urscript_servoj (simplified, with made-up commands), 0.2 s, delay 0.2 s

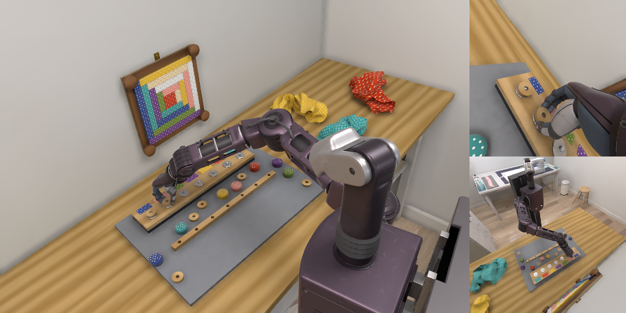R joints 99 30 -118 74 75 -41 49, 655 -137 55, 0 -1 -100, 99 13 0, 23, tips 13 22 104, 20 58 105, 6 57 105, -8 36 47, -18 35 43. Torso joints 596. Base. Camera -37 399 881, 47 -62 -63, -83 -55 -9
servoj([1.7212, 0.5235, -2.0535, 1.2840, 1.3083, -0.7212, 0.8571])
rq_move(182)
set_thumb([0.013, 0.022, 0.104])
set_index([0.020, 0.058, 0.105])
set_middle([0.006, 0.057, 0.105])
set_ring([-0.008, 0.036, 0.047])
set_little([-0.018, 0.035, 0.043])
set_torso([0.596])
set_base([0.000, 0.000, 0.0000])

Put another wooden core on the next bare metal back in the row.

servoj([1.7148, 0.5224, -2.0538, 1.2814, 1.3003, -0.7186, 0.8660])
rq_move(229)
set_thumb([0.014, 0.028, 0.102])
set_index([0.020, 0.053, 0.104])
set_middle([0.005, 0.054, 0.104])
set_ring([-0.008, 0.035, 0.047])
set_base([0.000, 0.000, -0.0001])
